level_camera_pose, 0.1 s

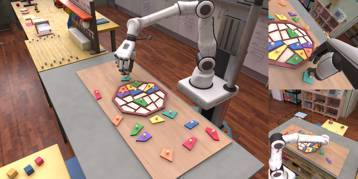R -49 703 1127, 0 100 -1, -50 -1 -87, 25, tips 21 44 177, 34 90 179, 9 90 178, -14 57 94, -30 55 84. Base. Camera 797, -1 60 80, 100 1 0
R488676532500600499450499413025t500500500i500500500m500500500r500500500l500500500 B500500500

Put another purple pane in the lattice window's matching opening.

R484676547500600500434500425025m500499500l501500499
